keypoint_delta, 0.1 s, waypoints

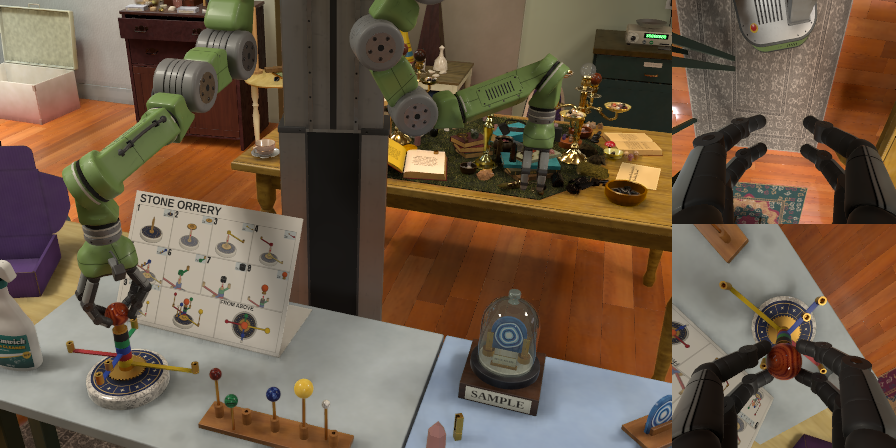R -383 688 987, 0 100 0, -84 0 -54, 26, tips 19 -21 143, 18 21 144, -18 19 144, -18 -20 144. L 466 652 1480, 0 100 0, 26 0 97, 40, tips 18 28 147, 18 -28 147, -18 -28 147, -18 28 146. Base. Camera 847, 0 46 89, 100 0 0

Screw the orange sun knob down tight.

R500499500491501505512501494t501501501i500499500m500498499r500501500 L501500500498501496500501504i500499499m500499499r500500500 B500500500
